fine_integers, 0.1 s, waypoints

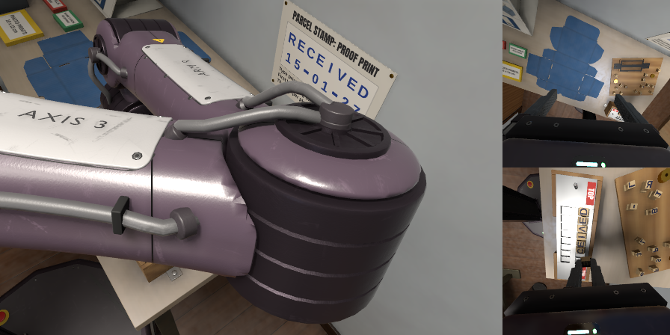R 313 -205 120, 1 0 -100, 100 -2 1, 15. L 570 153 396, 0 0 -100, 9 -100 0, 110. Base. Camera 145 -501 635, 51 34 -79, 64 -76 8
31320,-20461,12034,22392,21972,122,1491,57049,15260,39615,-31358,-1397,59,11000,0,0,0

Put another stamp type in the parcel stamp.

30084,-20569,11967,24203,20098,67,0,57078,15258,39580,-31343,-1268,53,11000,31,-36,0
